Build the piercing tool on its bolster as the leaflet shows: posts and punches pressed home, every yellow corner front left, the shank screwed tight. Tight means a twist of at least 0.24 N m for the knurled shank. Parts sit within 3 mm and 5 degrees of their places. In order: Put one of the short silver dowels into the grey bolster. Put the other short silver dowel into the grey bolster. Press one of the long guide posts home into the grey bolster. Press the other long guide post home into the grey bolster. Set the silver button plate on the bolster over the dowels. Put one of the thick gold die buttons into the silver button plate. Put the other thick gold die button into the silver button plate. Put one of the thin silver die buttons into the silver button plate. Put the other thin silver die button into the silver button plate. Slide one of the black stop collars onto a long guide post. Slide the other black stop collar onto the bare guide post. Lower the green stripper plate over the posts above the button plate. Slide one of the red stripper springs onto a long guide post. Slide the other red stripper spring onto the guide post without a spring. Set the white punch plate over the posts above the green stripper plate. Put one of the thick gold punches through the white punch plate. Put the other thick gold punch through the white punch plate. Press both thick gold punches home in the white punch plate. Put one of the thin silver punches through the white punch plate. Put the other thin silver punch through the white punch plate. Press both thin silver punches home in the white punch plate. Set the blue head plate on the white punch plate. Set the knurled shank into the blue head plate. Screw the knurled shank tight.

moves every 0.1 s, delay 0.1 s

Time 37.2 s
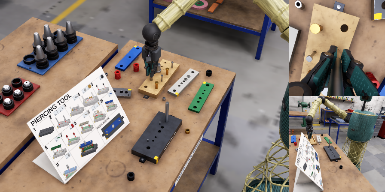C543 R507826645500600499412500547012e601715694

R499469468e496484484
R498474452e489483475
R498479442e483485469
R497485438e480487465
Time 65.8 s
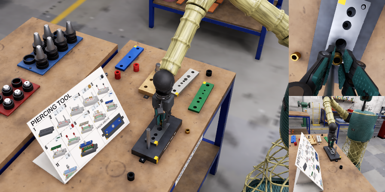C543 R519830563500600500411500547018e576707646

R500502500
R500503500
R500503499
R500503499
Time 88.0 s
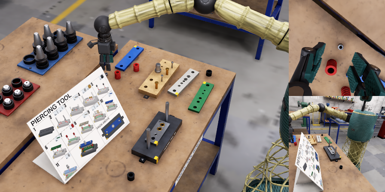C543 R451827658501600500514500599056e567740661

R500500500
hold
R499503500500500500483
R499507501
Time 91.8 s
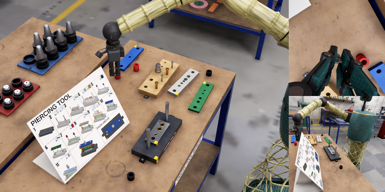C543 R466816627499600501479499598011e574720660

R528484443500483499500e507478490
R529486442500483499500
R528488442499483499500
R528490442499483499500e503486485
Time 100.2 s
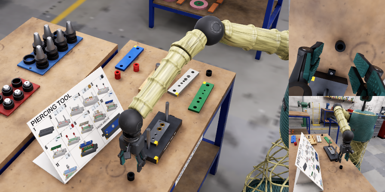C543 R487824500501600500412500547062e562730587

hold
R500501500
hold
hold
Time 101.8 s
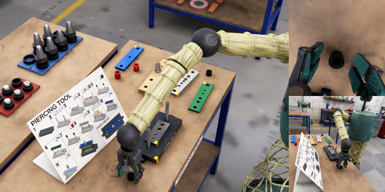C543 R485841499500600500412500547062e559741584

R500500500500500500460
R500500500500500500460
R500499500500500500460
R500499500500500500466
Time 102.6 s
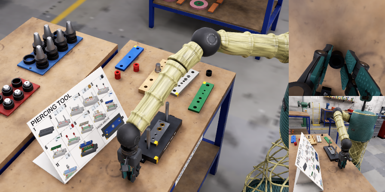C543 R485838499500600500412500547028e559740584

R504461508
R509451516e508465523
R514447525e510460532
R517448534e512457539
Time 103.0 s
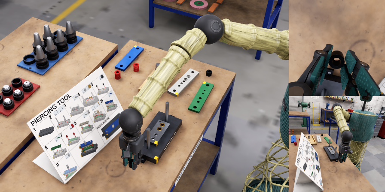C543 R488822504499600500412499547028e562729589

R520454538e514460543
R521463539
R521472539
R519480536
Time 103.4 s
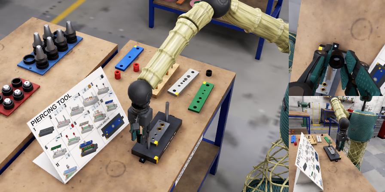C543 R496803520499600500412499547028e568711607

R516488531e511484531
R512498522e506493523
R507506515
R503509508
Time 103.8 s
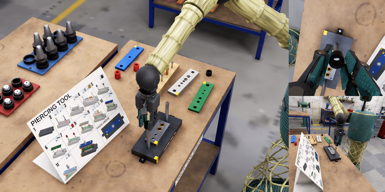C543 R502800532500600500412500547028e573703620

R502508502
hold
R500501499
hold
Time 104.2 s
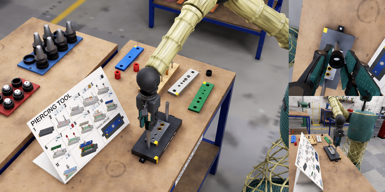C543 R503802533500600500412500547028e573704622

hold
R500501499
hold
R500502500
R500503500
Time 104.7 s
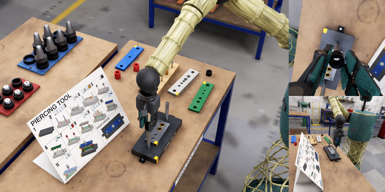C543 R503803533500600500412500547028e572704622

R501505500
R501507500
R500511500
R500516500
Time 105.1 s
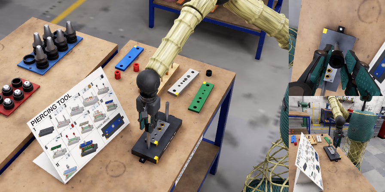C543 R503806533500600500412500547028e572706621

R500521500e494510499
R500526500e493512499
R500530501e492514498
R500531501e492514497
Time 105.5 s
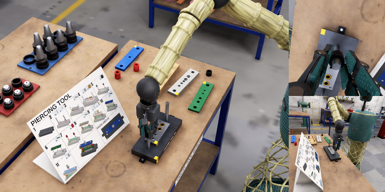C543 R503816533500600500412500547028e569709620

R500529501e493513497
R500526501e494511496
R500520501e495509497
R500515501e496507498
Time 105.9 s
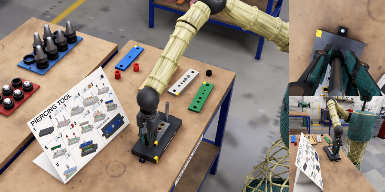C543 R503828533500600500412500547028e566715619

R500511501e498505498
R500507501e499503499
Re499501499
R500500501
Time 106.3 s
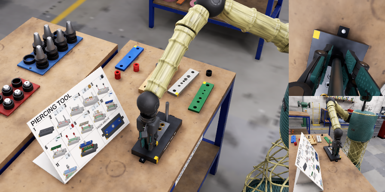C543 R503832533500600500412500547027e565718618

hold
hold
R500499501500500500534
hold
hold
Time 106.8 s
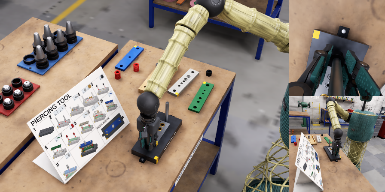C543 R503832533500600500412500547030e565718618

hold
hold
hold
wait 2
R500498499
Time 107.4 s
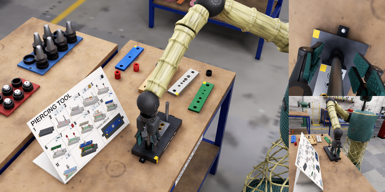C543 R503832533500600500412500547062e565717618

R500493499e500493499
R500485500e500485499
R500478500e500479500
R501474500e501476501
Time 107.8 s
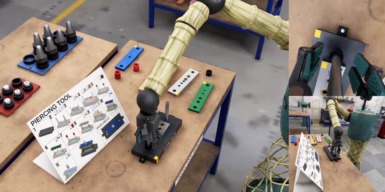C543 R503828533500600500412500547062e565714618

R500473500e501475501
R500476500e501477500
R500479500e500479500
R501480500e500480500
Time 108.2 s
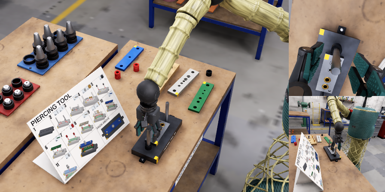C543 R503817533500600500412500547062e565704618

R501481500e500481500
R500481500e500481499
R500481500e499481499
R500484499e498482499
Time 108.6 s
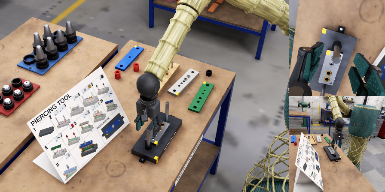C543 R503808533500600500412500547062e566695618

R500490499e498488499
R500497500e499496500
hold
hold
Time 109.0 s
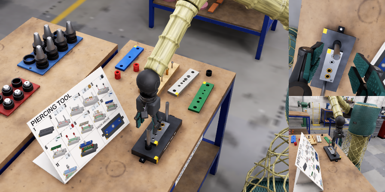C543 R503805533500600500412500547062e565690618

hold
hold
R503499505501501500500
R508498512501502500500
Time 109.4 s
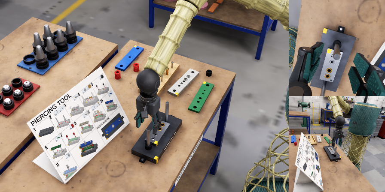C543 R503805534500600500412500547062e565690619

R515498523500503501500
R521499533500503500500e511485530
R527499544500505500500e515483538
R531500552500506500500e519480542
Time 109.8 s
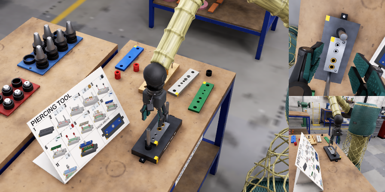C543 R510804545499600500414499551062e568685626

R534501555500506499500e522480543
R534501555500506499500e524482542
R534502555501507499500e525483542
R534502554501507499500e526485540
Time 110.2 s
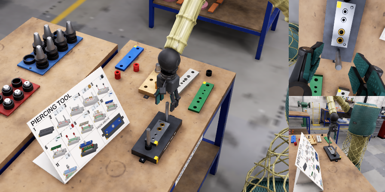C543 R526805571499600500420499560062e581674649

R534503555500506499500e528486540
R534504555500506499500e530488540
R534503555501506499500e531490540
R534504555501507499500e533492539
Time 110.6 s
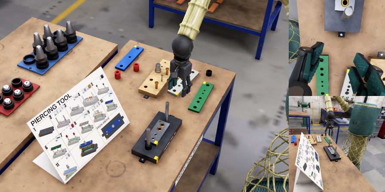C543 R539807592499600500425500566062e590670662

R533505555501507500500e535493539
R533505555501506500500e536495538
R534505555501506499500e538497538
R534506555501506499500e539499537
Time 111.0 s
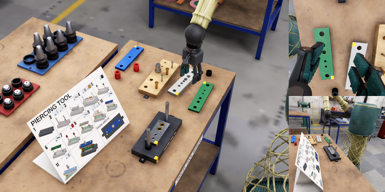C543 R555809619499600500433500574062e610667684

R534508556501506499500e541501537
R533509555501507499500e543503535
R533510554501507499500e544506534
R533511554501506500500e545508532
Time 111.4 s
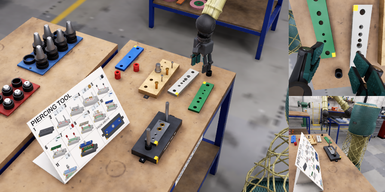C543 R570813643500600499440501580062e629669701

R530513549502505500500e538508526
R526515542502505499500e530508520
R519517532501504499500e518508513
R512517523e508507508
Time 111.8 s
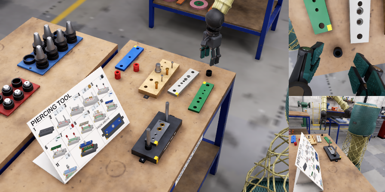C543 R580819659500600499446500584062e642672710

R506514513502501499500e498506503
R502511505
hold
R500501499
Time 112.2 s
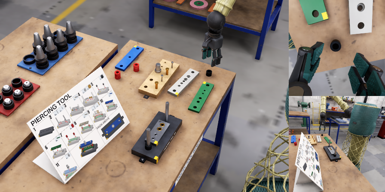C543 R583825664500600500447500585062e643675712

hold
hold
R499505498500503501500
R499512496499507501500
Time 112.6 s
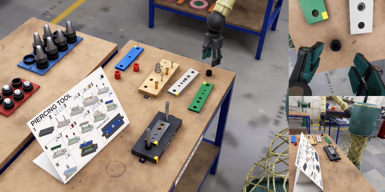C543 R583826664500600501448499586062e642675712

R498521494500511500500e479511500
R498528494500513500500
R499527496500509500500
R500521499
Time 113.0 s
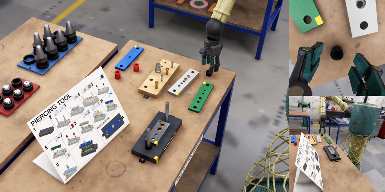C543 R582835662500600500461500592062e634680711

R500513500
R500508499
R500504499
hold
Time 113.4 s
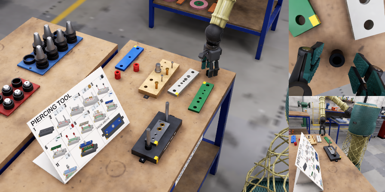C543 R582841662500600500463500593062e628684711

hold
hold
hold
R500499499500500500460
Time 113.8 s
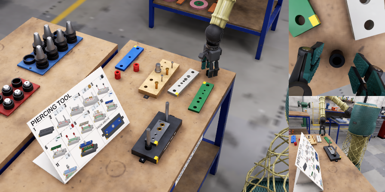C543 R582841662500600500462500593062e628684711

R500499500500500500460
R500500500500500500460
R500500499500500500460e502503503
Re502502503
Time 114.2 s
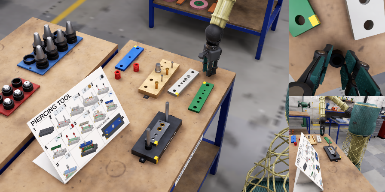C543 R582841662500600500462500593027e628684711

hold
R500499500
R500494499
R498487496500499500500
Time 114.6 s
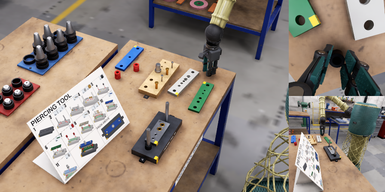C543 R582840662500600500462500593027e629684712

R493478488500497500500
R486471478500495500500e498483487
R478467466500493500500e490482482
R472467458500491500500e483484478
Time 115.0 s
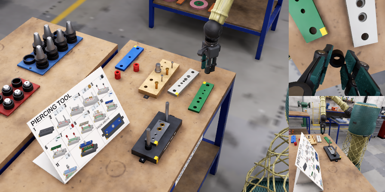C543 R576828653500600500456500590027e628676706

R469468454500490500500e478485475
R469471452499490500500e476488474
R468473450499489500500e474491473
R467474450499489500500e474493473
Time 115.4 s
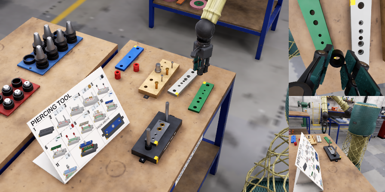C543 R563815632500600501443499582027e617670694

R467475449499489500500e473495473
R466477449499489501500e473497472
R467479449499488500500e472499471
R466480449499488500500e472501470
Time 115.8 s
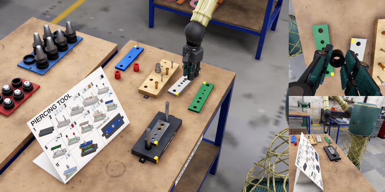C543 R551806613500600501431500573027e608668684

R466482448499489501500e472503469
R466484448499489501500e472505468
R468486451499489500500e473506468
R470490454499489500500e474508469
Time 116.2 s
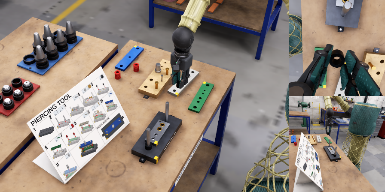C543 R536799591500600500420500559027e595669669

R473496460500491501500e476510472
R478501467500493501500
R484508477499495501500
R490512486499497501500
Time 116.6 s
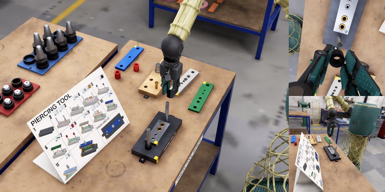C543 R525797574500600500413500549027e584673657

R496513494
R499509499
hold
R500501500
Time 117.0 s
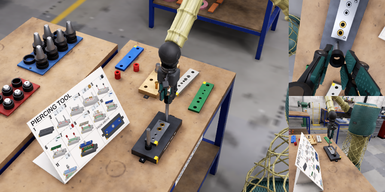C543 R524802572500600500412500547027e581676653

R500500500
hold
hold
R500500499500499500500
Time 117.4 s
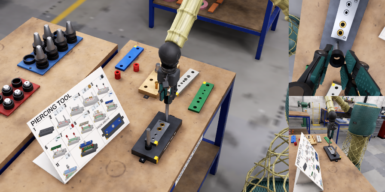C543 R524802572500600500412500547027e580676653

hold
R500501499
R500502500
R500504500
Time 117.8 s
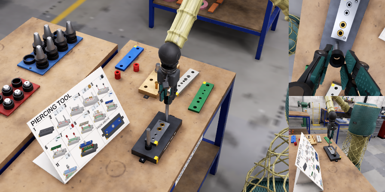C543 R524803572500600500411500546027e580677652

R500506500
R501511499
R500516499e494509497
R500522500e491512496
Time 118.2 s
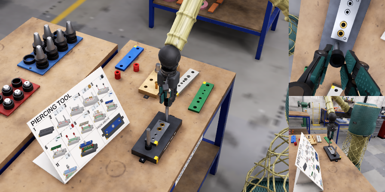C543 R524807572500600500411500547027e579678652

R500527500e490513495
R501531500e488515493
R501532500e488516493
R500529500e489515493
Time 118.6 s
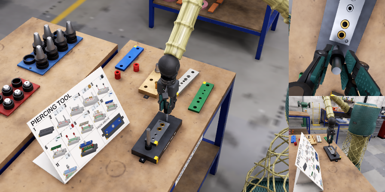C543 R524821572500600500411500546027e573686649

R500525500e491513493
R501520499e493511494
R501515499e495508495
R500510500e496506497
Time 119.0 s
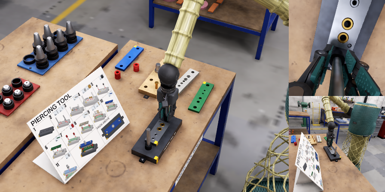C543 R524830572500600500411500546027e570690646

R500507500e497504499
Re499502500
hold
hold
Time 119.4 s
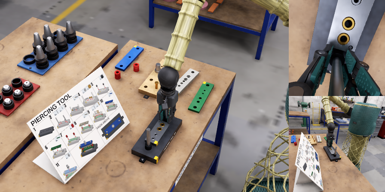C543 R524832572500600500411500547027e569692646

hold
R500500500500500500540
R500500500500500500540
R500500500500500500540
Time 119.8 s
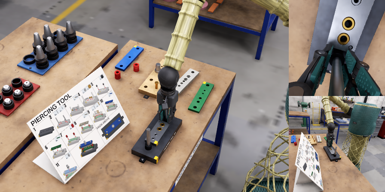C543 R524832572500600500411500546043e569692646

R500499500500500500540
R500500500500500500518
hold
R501499500
